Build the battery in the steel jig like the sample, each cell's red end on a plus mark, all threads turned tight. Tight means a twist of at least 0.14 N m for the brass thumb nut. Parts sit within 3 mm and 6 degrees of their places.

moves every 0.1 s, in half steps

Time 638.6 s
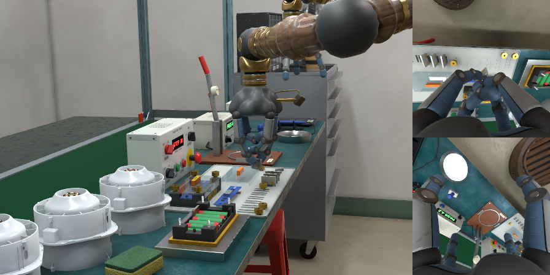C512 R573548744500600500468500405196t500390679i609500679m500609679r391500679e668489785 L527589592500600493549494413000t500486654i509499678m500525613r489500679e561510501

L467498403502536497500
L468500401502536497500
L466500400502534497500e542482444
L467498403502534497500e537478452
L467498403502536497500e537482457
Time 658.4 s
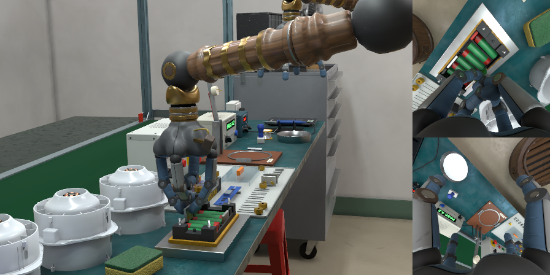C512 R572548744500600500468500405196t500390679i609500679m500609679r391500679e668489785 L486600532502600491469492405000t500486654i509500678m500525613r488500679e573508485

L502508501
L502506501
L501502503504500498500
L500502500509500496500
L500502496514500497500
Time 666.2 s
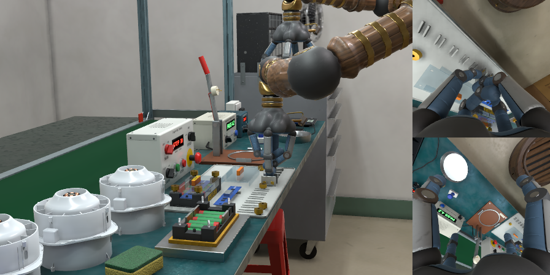C512 R573548744500600500468500405196t500390679i609500679m500609679r391500679e668489785 L541608631496599486596500471000t500486654i511500679m500525613r489500679e553532537

Li495501499r505501499
Li494501499r506501499
Lr507501498
L501500498i493500497r507500496
Li494500496r504500497
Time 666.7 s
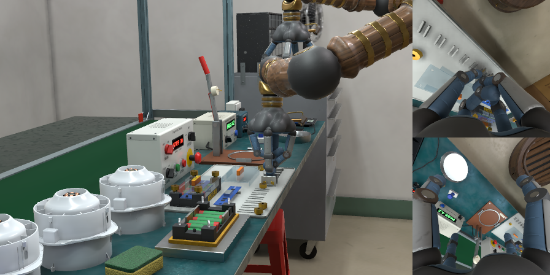C512 R573548744500600500468500405196t500390679i609500679m500609679r391500679e668489785 L541608631496599486596500471000t500486654i510500681m500525613r490500681e553532537

hold
hold
L501488498
L501474498e491482506
L499454497500506500500
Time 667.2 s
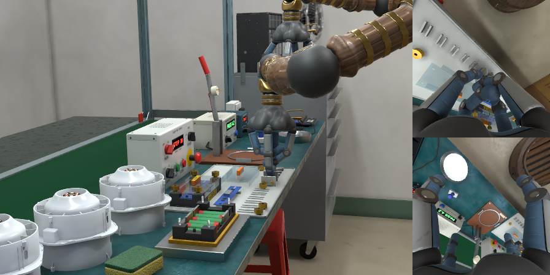C512 R573548744500600500468500405196t500390679i609500679m500609679r391500679e668489785 L541606631496599486596500471000t500486654i510500680m500525613r489500680e553531537

L499442494499514497500
L496452491499514497500
L495466490501510498500
L498482492
hold
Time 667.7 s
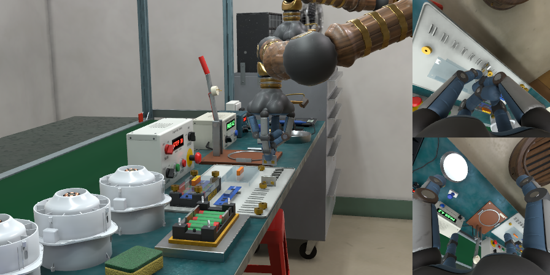C512 R573548744500600500468500405196t500390679i609500679m500609679r391500679e668489785 L540595630496599487593499462000t500486654i510500680m500525613r489500680e551525535

hold
hold
L498488489500506500500
L490478475499512497500
L476472452500520496500e502472459
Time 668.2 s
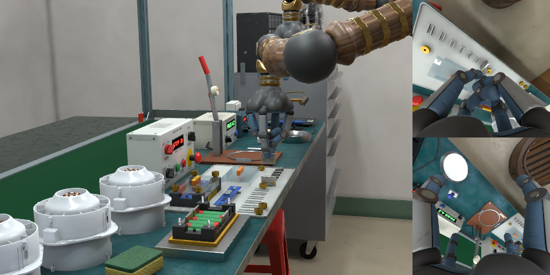C512 R573548744500600500468500405196t500390679i609500679m500609679r391500679e668489785 L539593628496599487591498459000t500486654i510500680m500525613r489500680e551523532

L462474429503528495500e510466431
L457484411503532495500e520472420
L454496405502534494500e526478422
L451500405502536494500e528478426
L449498404502536494500e530480429
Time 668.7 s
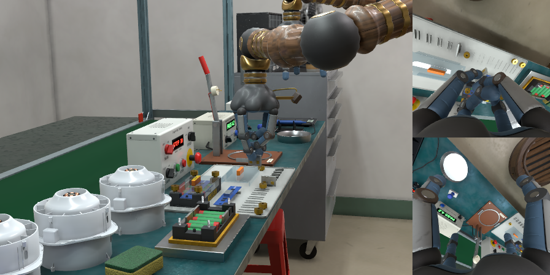C512 R573548744500600500468500405196t500390679i609500679m500609679r391500679e668489785 L526589604498599490573495432000t500486654i510500680m500525613r489500680e557515511

L451498405500534496500e531482437
L451498405502534497500e531478439
L451498405502536497500e531476444
L452498404502536497500e531480451
L452498404502536497500e529484457
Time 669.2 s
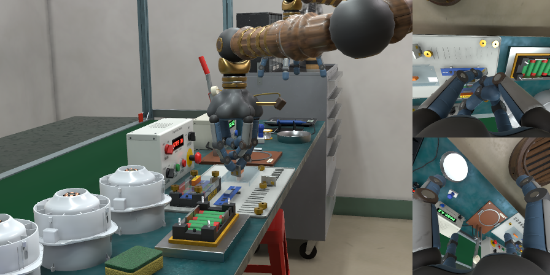C512 R573548744500600500468500405196t500390679i609500679m500609679r391500679e668489785 L512589577499600493545494411000t500486654i510500680m500525613r489500680e567509493

L453500406502534497500e525484464
L453500406502534497500e521484471
L451496405502536497500e522486473
L453498406504536498500e519488477
L453498406503536499500
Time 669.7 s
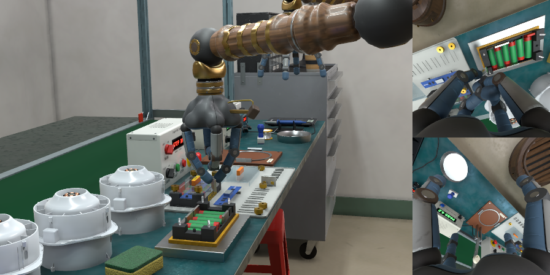C512 R573548744500600500468500405196t500390679i609500679m500609679r391500679e668489785 L498589551501600496513496401000t500486654i510500679m500525613r489500680e574505483

L453498406501536498500
L452498408503536499500
L453502409503534499500e501498498
L457510414503532499500e495498504
L469526440502528501500e495512508
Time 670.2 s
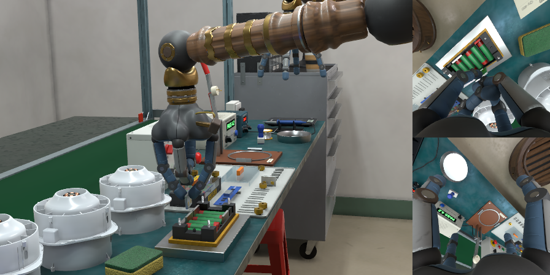C512 R573548744500600500468500405196t500390679i609500679m500609679r391500679e668489785 L485591525503600499479500402000t500486654i510500679m500525613r489500680e576504481

L485540467502522501500e494518510
L496532488499512502500e494516510
L501516498
L503504502
L503500502
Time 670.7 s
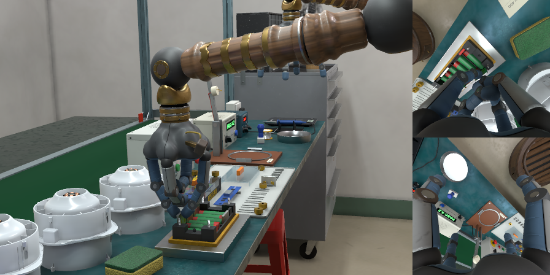C512 R572548744500600500468500405196t500390679i609500679m500609679r391500679e668489785 L483598520503600499469500405000t500486654i510500679m500525613r489500680e576507482

hold
hold
L502498501
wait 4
L502496504
hold
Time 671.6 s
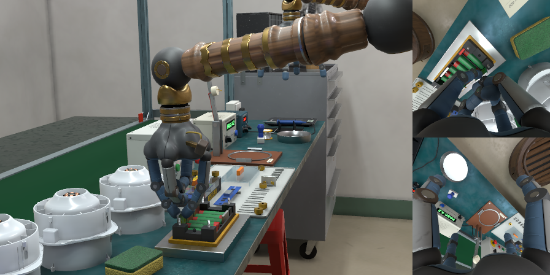C512 R573548744500600500468500405196t500390679i609500679m500609679r391500679e668489785 L483598521502600499469500405000t500486654i510500679m500525613r489500680e576508482

hold
hold
L504500500497500505500
L505502503492500509500
L504504505490500508500
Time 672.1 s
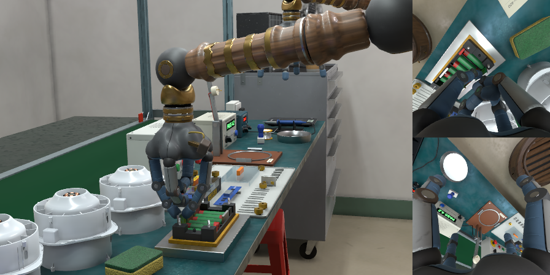C512 R572548744500600500468500405196t500390679i609500679m500609679r391500679e668489785 L483598521499600496469496405000t500486654i510500679m500525613r489500680e577507481

L502508504492500505500
L502510504494500501500
L502508501
L502504501502500501500
L502502501506500499500
